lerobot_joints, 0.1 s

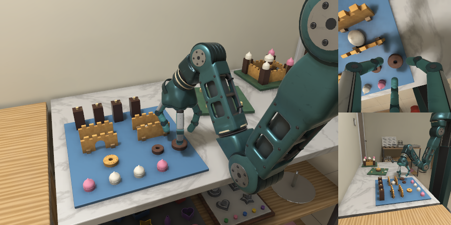R joints 7 12 130 20 -105 160, 435 -6 60, 0 0 -100, -91 -41 0, 60, tips 0 -38 152, 33 19 152, -33 19 152. Torso joints 550. Base. Camera -66 398 514, 69 -51 -52, -60 -80 0
{"j1.pos": 6.9, "j2.pos": 11.7, "j3.pos": 130.1, "j4.pos": 20.1, "j5.pos": -105.3, "j6.pos": 160.5, "grip.pos": 40, "thumb_x.pos": 0.0, "thumb_y.pos": -38.1, "thumb_z.pos": 152.4, "index_x.pos": 33.2, "index_y.pos": 19.2, "index_z.pos": 152.0, "middle_x.pos": -32.9, "middle_y.pos": 19.0, "middle_z.pos": 152.2, "t1.pos": 549.6, "forward.pos": 0.0, "left.pos": 0.0, "turn_left.pos": 0.0}

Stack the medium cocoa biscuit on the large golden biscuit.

{"j1.pos": 7.5, "j2.pos": 10.5, "j3.pos": 129.3, "j4.pos": 20.9, "j5.pos": -103.7, "j6.pos": 159.5, "grip.pos": 35, "thumb_x.pos": 0.0, "thumb_y.pos": -35.1, "thumb_z.pos": 151.9, "index_x.pos": 30.6, "index_y.pos": 18.0, "index_z.pos": 151.4, "middle_x.pos": -29.4, "middle_y.pos": 17.0, "middle_z.pos": 151.7, "t1.pos": 549.5, "forward.pos": 0.0, "left.pos": 0.0, "turn_left.pos": 0.0}
